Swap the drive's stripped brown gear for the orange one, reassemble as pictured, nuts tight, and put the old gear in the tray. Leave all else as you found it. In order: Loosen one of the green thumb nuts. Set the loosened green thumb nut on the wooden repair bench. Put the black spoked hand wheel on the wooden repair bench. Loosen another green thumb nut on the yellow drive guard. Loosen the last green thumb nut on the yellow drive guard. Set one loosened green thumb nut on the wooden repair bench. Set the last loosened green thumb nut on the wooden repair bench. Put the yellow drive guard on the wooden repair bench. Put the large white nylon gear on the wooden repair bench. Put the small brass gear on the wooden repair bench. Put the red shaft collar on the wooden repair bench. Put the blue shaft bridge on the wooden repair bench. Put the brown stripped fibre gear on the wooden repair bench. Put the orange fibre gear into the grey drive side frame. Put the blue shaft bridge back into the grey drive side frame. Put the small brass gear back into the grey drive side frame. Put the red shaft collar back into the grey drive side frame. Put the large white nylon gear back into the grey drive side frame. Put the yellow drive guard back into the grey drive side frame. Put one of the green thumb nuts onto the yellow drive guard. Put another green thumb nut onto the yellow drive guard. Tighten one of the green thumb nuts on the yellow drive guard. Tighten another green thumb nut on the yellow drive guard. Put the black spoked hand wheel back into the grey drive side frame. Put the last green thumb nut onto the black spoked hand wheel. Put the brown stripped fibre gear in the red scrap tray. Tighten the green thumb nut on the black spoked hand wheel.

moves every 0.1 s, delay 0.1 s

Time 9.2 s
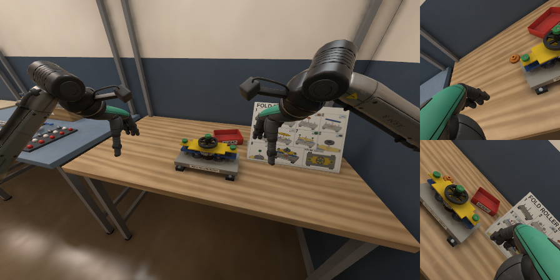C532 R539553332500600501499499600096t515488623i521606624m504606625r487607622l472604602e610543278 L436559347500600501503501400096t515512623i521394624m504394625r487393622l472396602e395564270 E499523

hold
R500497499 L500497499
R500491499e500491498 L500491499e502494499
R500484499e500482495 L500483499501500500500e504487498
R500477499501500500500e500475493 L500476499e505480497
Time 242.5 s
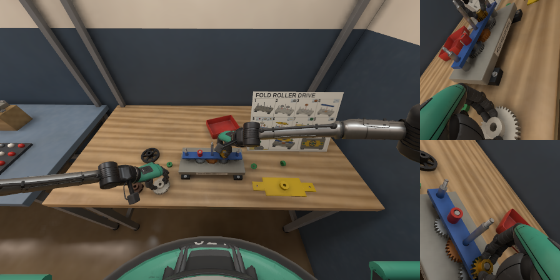C548 R518624346500600500453500588016t516531624i523561626m507562625r490543556l478542551e601542293 L448644317500600500429500429027t515476625i524434625m507433625r490460566l478461559e379544259 E500547

L500496499t501488497i499504498m500506498r500500497
L500491500i499505498m500507497r500500497l501499497
L500487500
L500481499r500500497
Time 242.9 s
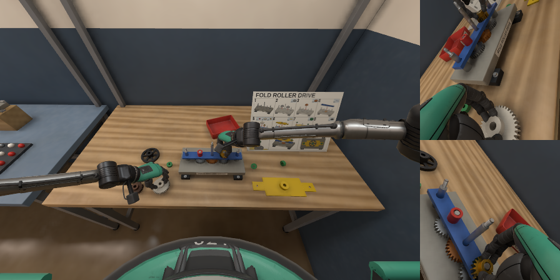C548 R518624346500600500453500588016t516531624i523561626m507562625r490543556l478542551e601542293 L448643317500600500429500429025t515473624i524433625m507433625r490460562l479461556e379543258 E500547

L500479499i499505499r500500497l500500498
L501485499
Lt501487497r500499497l500500498
L500500500t501486497i499506499m500508498l500499498
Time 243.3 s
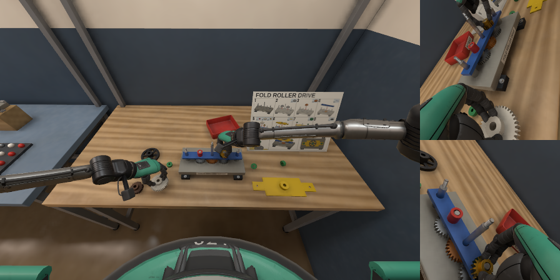C548 R518624346500600500453500588016t516531624i523561626m507562625r490543556l478542551e601542293 L448636317500600500429500429025t515473624i524433625m506434625r490460559l479460553e377541255 E500547

Lt501484495i499507498m500509497
Rt501513496i499492497m499494498 L500499500t501483495i499508498r499499499
Rt500504499i500497499m500498499 L498493504l500499499
Rt500499500i500501500m500501500 L495486510500501501500r499499499
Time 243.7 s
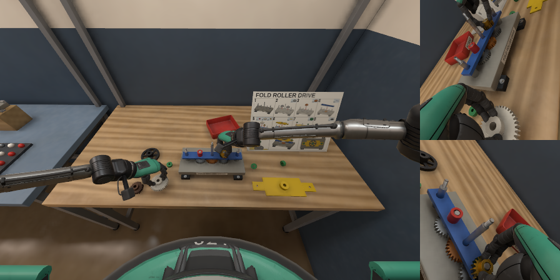C548 R518624346500600500453500588016t515531624i523561626m507562625r490543556l478542551e601542293 L448636317500600500429500429024t515473624i523434625m507433625r490459557l479459551e377541255 E500547

Rt500499500 L492479516
Rt500498500i499502500m500502500 L491475519500502500500
Rt500498500i499502500m500502500 L489470522500503500500r500498499
R500499500t500494500i499507500m500505500r500499501l500499501 L488466525500503500500
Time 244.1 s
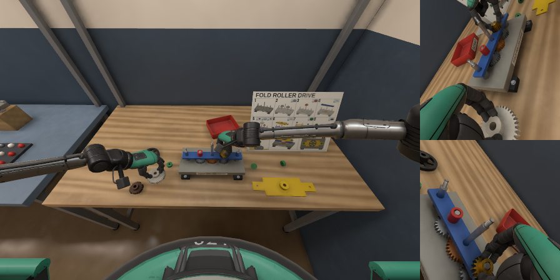C548 R518624346500600500453500588020t515529624i523563626m507564626r490543556l478542551e601542293 L445628323500600500428500431024t515473624i524434625m507433625r490458556l478458551e377538254 E500547

R500491500t500489500i500513499m500512499r500500503l501497503 L488464526500503500500
R501482500500499500500r500499504l500498505 L489466525
R504474499500497500500t500494500i501507499m500507500r500497504 L490470523500502500500
R510471497500495500500r500498506l500500503e513480491 L491474520500502500500
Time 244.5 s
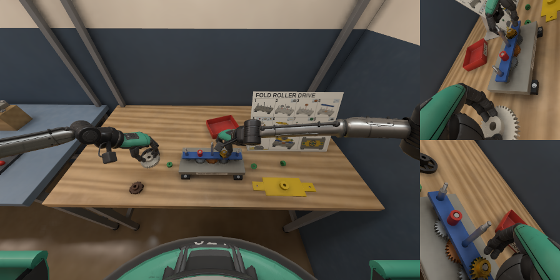C548 R518620346500600500453500588040t515520624i523574625m507575625r490542559l479539554e602540293 L440614334500600500425500433024t515473624i524434625m507433625r490457555l478458551e377535255 E500547

R523477491500493500500i501500500m500499500e522482481 L492478516500502500500e501492507
R536485484500492500500r500500504l501500502e531487470 L494482513
R546493479500492500500e535492461 L497489507
R551498478500492500500r500500502l500500502
